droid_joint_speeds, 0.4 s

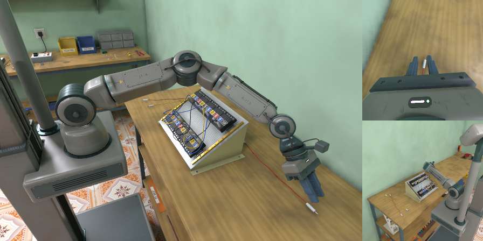R joints 4 73 -57 68 34 27 35, 649 -488 57, 15 -69 -71, -98 -21 0, 24. Torso joints 485. Base. Camera 124 -675 564, 35 76 -55, 91 -41 1

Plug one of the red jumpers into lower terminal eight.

[0.01, 0.04, 0.01, -0.02, 0.01, -0.02, 0.02, 0.78, -0.001, 0.000, 0.000, 0.000]
